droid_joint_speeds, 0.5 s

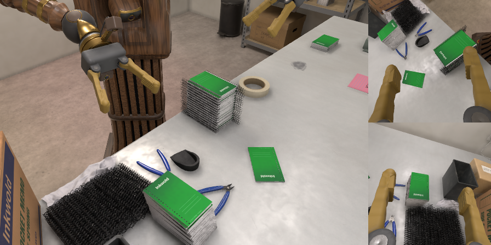R joints 106 9 69 73 44 22 69, 678 98 1033, 73 58 -37, 63 -77 5, 100. L joints 144 6 -58 100 66 -96 27, 411 407 1066, 34 -67 -65, -93 -35 -13, 100. Torso joints 329. Camera 1170 190 1367, -77 2 -64, 2 100 0

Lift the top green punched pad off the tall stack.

[-0.23, -0.19, 0.22, -0.43, -0.26, -0.17, 0.01, 0.00, 0.00, 0.00, 0.00, 0.00, 0.00, 0.00, 0.00, 0.00, 0.000]
